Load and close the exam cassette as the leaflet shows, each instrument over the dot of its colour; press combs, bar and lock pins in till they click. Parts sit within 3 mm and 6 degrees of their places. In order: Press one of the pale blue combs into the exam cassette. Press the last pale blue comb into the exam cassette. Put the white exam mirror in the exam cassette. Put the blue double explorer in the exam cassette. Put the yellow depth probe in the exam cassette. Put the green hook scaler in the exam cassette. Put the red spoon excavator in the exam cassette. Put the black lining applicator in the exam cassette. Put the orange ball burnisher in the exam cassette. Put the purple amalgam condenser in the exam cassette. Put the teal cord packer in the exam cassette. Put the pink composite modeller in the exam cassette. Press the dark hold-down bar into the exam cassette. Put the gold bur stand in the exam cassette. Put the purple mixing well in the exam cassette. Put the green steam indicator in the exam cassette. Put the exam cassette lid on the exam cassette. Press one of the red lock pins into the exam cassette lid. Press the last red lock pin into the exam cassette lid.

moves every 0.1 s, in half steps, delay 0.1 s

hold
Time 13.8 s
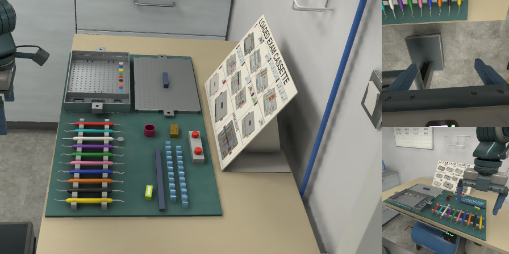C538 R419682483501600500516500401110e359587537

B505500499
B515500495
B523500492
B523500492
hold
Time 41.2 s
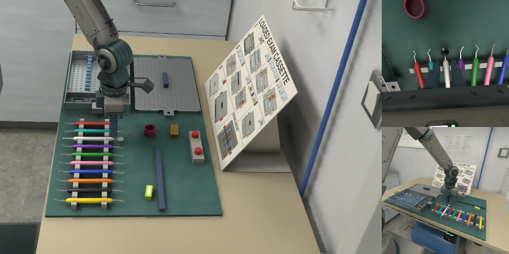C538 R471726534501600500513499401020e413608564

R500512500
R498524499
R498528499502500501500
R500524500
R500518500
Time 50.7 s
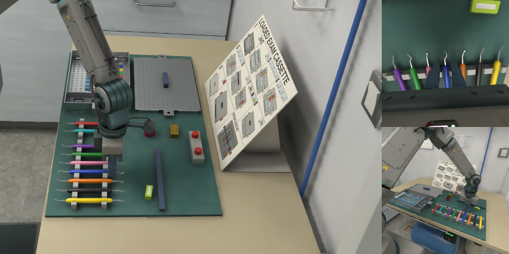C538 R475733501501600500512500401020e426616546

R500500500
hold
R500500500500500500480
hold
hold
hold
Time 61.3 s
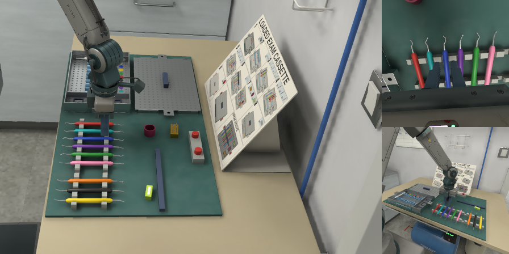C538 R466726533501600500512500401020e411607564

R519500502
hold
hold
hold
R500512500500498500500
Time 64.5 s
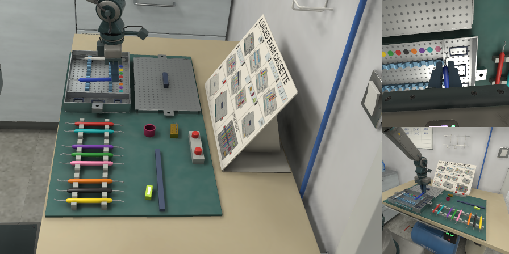C538 R465718589508600501512500401010e392605586

R488502612502500496500e474520550
R488502608502500496500
R489502601502500496500
R488504590
R489508577501500498500
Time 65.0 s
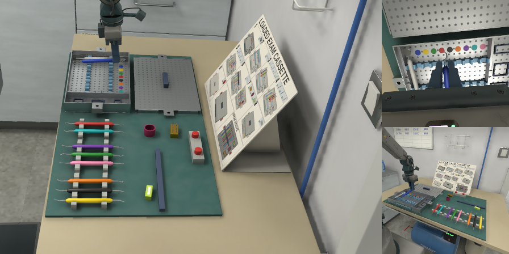C538 R462719617511599501512500401010e386610599

R493512561
R496516545501500498500
R498514528
hold
hold
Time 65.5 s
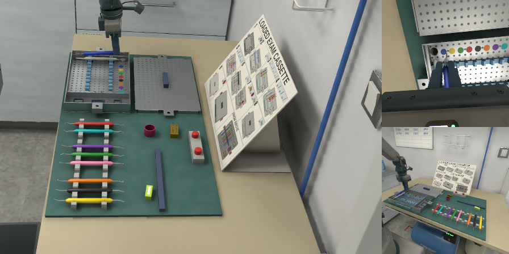C538 R460722632512599502512500401010e385615606

hold
hold
R500514500500498500500
R500528500499496502500
R501534498
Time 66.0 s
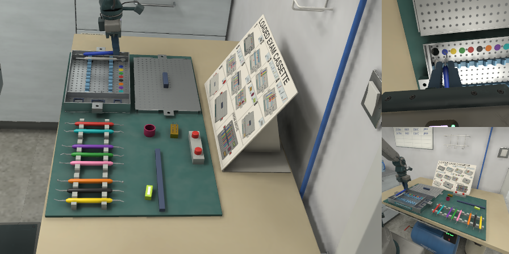C538 R460723632512599502512500401010e385616606

R501528498
R498520499
R500512500
hold
R500502500
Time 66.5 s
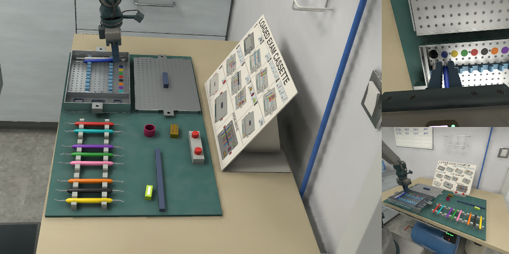C538 R460729632511599502514500401010e388618607

hold
hold
R500500500500500500510
hold
hold
hold
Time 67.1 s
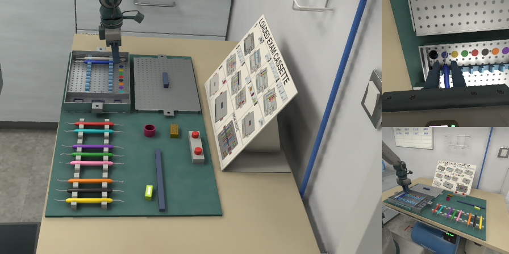C538 R460730632511599502514500401020e388619608

R501488494e492496498
R503464484e486482489
R504452460
R508462424
R513480395499500502500
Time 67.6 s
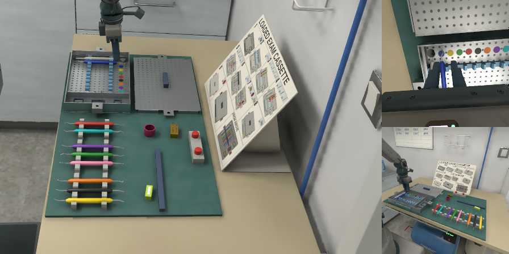C538 R461725630512599502514500401020e386615605

R515490385498500504500
R514496384
R512500384501500503500e525478452
R514500383501500503500
R514498383498502504500
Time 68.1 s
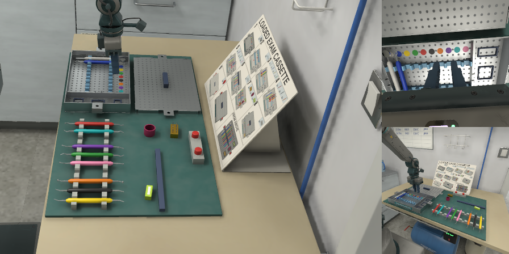C538 R464721600510600502514500401020e391607591

R514498383
R514500383499500502500
R514500383499500502500
R514500383498500504500
R514500384e532502458
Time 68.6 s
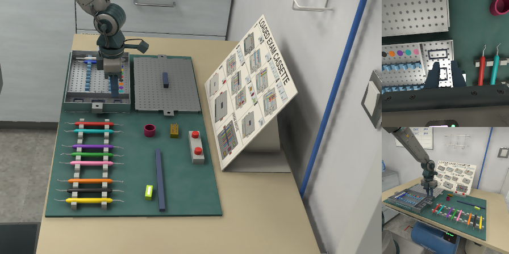C538 R467721569508600501513500401020e399604578

R514500384499500502500e533504458
R514500384501500503500e535506455
R514500383
R515500381499502502500
R514500383498502504500
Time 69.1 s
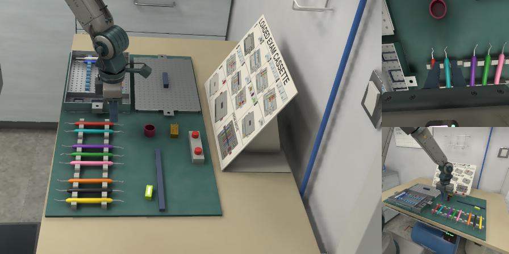C538 R471721539505600501513500401020e408605566

R514500384
R514500384499500502500
R514500383499500502500e539524448
R514500383e540530448
R515502387499500502500
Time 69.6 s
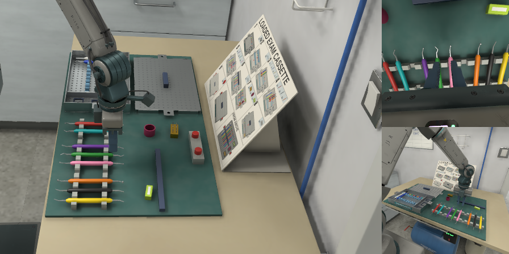C538 R474721512503600500513500401020e417609551

R512504392
R511508403499500502500
R511512418
R508516437
R506520456500502500500
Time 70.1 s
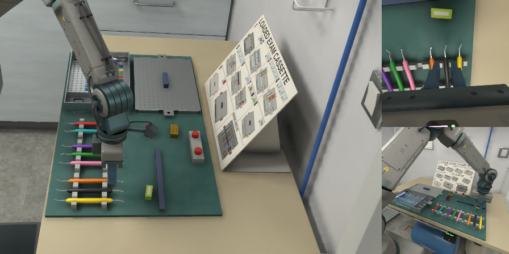C538 R477723483501600500513500401020e426617537

R504518473
hold
R499502497
hold
R500500500
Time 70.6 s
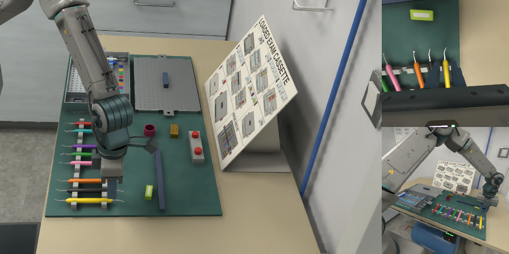C538 R478726476501600500512500401020e429621532

R500506500
R500518500
R500526500
R500526500500498500500
R500522500
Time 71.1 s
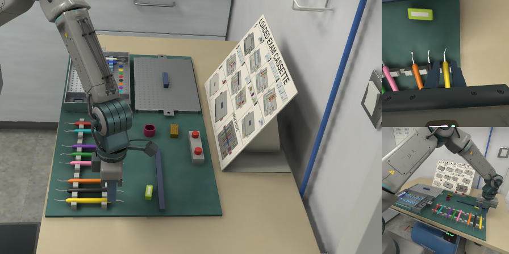C538 R478729476501600500512500401020e430622532

R500518500
R500512500
R500506500
hold
hold
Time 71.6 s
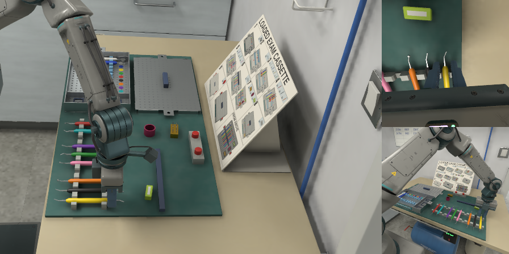C538 R478733476501600500513500401020e431624531

hold
R500500500500500500480
hold
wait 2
R500484500
R501456503e488482516
